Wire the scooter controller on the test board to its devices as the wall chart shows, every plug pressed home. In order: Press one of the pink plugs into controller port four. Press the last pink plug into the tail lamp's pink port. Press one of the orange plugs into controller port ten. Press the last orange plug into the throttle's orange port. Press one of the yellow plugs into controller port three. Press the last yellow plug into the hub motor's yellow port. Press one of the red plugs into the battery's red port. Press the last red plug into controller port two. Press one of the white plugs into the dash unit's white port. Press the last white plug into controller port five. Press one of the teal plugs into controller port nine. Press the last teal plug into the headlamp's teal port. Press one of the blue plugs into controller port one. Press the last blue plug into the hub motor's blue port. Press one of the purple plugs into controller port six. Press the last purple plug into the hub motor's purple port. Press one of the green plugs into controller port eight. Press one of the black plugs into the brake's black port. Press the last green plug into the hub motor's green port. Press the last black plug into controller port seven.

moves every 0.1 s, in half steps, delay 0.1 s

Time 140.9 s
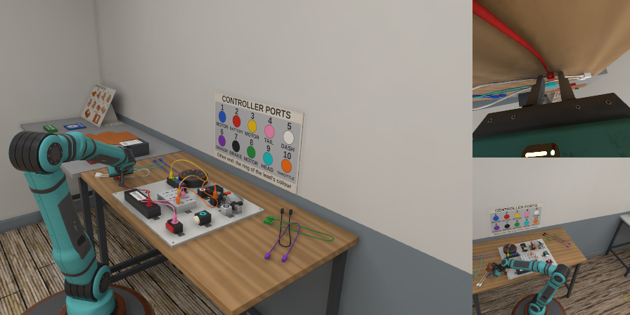C519 R355675670462566565413500450026

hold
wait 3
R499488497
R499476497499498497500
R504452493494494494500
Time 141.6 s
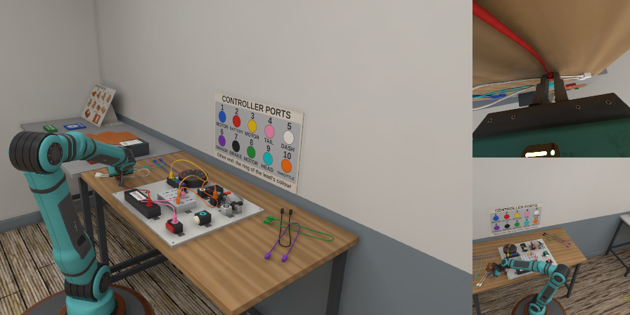C519 R355675670462566565413500450012

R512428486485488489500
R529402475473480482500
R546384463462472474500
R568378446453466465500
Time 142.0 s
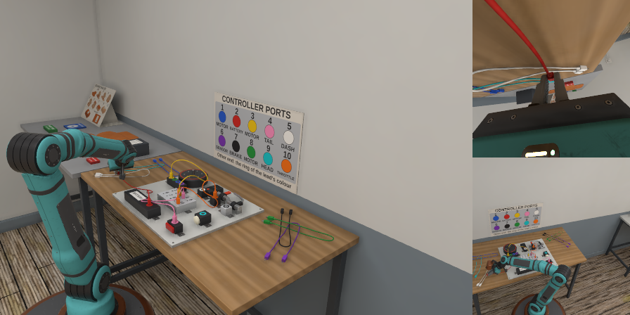C519 R357664668462572557417501444013

R586380433448462459500
R603386420447460451500
R614392414448458447500
R620396410449458443500
